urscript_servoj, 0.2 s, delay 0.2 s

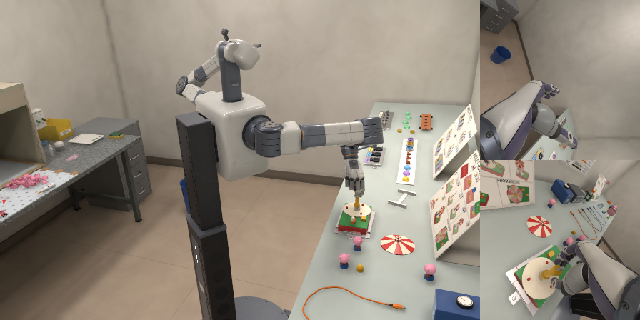R joints 88 20 -115 85 -89 100 1, 500 -167 130, 0 1 -100, -43 -90 -1, 28, tips 15 25 124, 24 68 126, 6 68 125, -10 40 66, -21 39 59. L joints 95 92 -38 144 -128 110 -10, 377 446 661, 99 10 3, 8 -93 36, 96, tips 15 12 123, 21 -106 124, 4 -106 125, -13 -107 122, -28 -104 102. Torso joints 790. Base. Camera -532 -1302 990, 37 83 -42, 89 -44 -8
servoj([1.5277, 0.3435, -2.0127, 1.4846, -1.5569, 1.7487, 0.0253]) # right
rq_move(181) # right
set_thumb([0.015, 0.025, 0.124]) # right
set_index([0.024, 0.068, 0.126]) # right
set_middle([0.006, 0.068, 0.125]) # right
set_ring([-0.010, 0.040, 0.066]) # right
set_little([-0.021, 0.039, 0.059]) # right
servoj([1.6571, 1.6030, -0.6716, 2.5050, -2.2315, 1.9114, -0.1703]) # left
rq_move(0) # left
set_thumb([0.015, 0.012, 0.123]) # left
set_index([0.021, -0.106, 0.124]) # left
set_middle([0.004, -0.106, 0.125]) # left
set_ring([-0.013, -0.107, 0.122]) # left
set_little([-0.028, -0.104, 0.102]) # left
set_torso([0.790])
set_base([0.000, 0.000, 0.0000])

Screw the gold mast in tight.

servoj([1.6465, 0.4150, -2.1881, 1.8682, -2.0334, 1.5434, -0.4907]) # right
set_index([0.024, 0.069, 0.126]) # right
servoj([1.6573, 1.6024, -0.6716, 2.5052, -2.2316, 1.9123, -0.1702]) # left
set_base([0.000, 0.000, -0.0001])
